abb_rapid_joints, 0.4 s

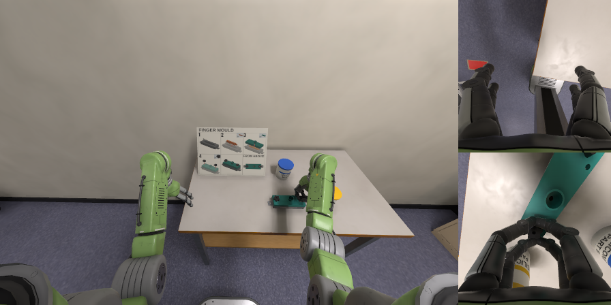R joints 20 17 31 61 125 141 75, 552 -368 60, 0 0 -100, 86 50 0, 0, tips 21 -3 144, 18 6 145, -18 8 145, -18 -2 143. L joints 8 -23 85 55 111 158 -158, 467 251 138, 0 0 -100, 16 -99 0, 126, tips 18 74 147, 18 -74 147, -18 -74 147, -18 74 147. Torso joints 753. Base. Camera 118 1 757, 74 1 -67, 2 -100 0
T_ROB_R: MoveAbsJ [20.1,17.3,31.4,61.0,125.3,141.4,74.8], vmax, fine, tool0;
T_ROB_R: g_MoveTo 0.0;
T_ROB_R: Set_thumb [21.0,-3.0,144.3];
T_ROB_R: Set_index [18.4,6.0,145.4];
T_ROB_R: Set_middle [-18.4,7.8,144.7];
T_ROB_R: Set_ring [-18.4,-2.0,143.3];
T_ROB_L: MoveAbsJ [7.9,-23.1,84.8,54.9,110.8,158.3,-157.9], vmax, fine, tool0;
T_ROB_L: g_MoveTo 126.1;
T_ROB_L: Set_thumb [18.4,74.0,146.6];
T_ROB_L: Set_index [18.4,-74.1,146.5];
T_ROB_L: Set_middle [-18.4,-74.1,146.5];
T_ROB_L: Set_ring [-18.4,74.1,146.5];
Set_torso [753.3];
Set_base [0.0,0.0,0.0];

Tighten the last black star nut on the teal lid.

T_ROB_R: MoveAbsJ [20.2,20.7,22.9,68.1,122.2,145.4,125.6], vmax, fine, tool0;
T_ROB_R: Set_thumb [17.9,16.8,132.4];
T_ROB_R: Set_index [18.4,-25.6,124.6];
T_ROB_R: Set_middle [-18.4,-23.6,125.1];
T_ROB_R: Set_ring [-18.4,25.8,124.5];
T_ROB_L: MoveAbsJ [7.9,-23.3,84.9,55.0,110.8,158.4,-157.9], vmax, fine, tool0;
